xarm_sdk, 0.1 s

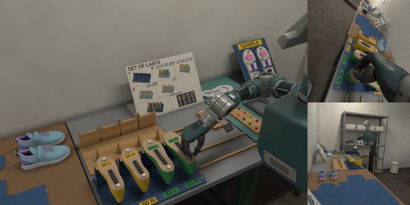R 344 148 142, -1 2 -100, 37 93 2, 4, tips 15 36 125, 24 55 125, 6 56 125, -10 43 56, -22 42 51. Base. Camera -244 702 880, 71 -46 -53, -56 -83 -3
arm.set_servo_cartesian([343.9, 147.6, 141.8, 179.0, -0.7, 158.5])
arm.set_gripper_position(38)
arm.move_thumb(15.2, 36.2, 124.5)
arm.move_index(23.8, 55.3, 125.1)
arm.move_middle(5.7, 55.7, 125.2)
arm.move_ring(-10.5, 42.8, 55.7)
arm.move_little(-22.0, 41.9, 51.3)
base.move(0.0, 0.0, 0.0)

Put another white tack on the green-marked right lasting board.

arm.set_servo_cartesian([344.3, 147.4, 139.7, 179.1, -0.7, 158.5])
arm.set_gripper_position(0)
arm.move_thumb(16.2, 48.2, 120.6)
arm.move_index(22.2, 48.4, 122.4)
arm.move_middle(6.3, 50.2, 123.3)
arm.move_ring(-10.7, 43.1, 55.2)
arm.move_little(-21.2, 41.0, 52.1)
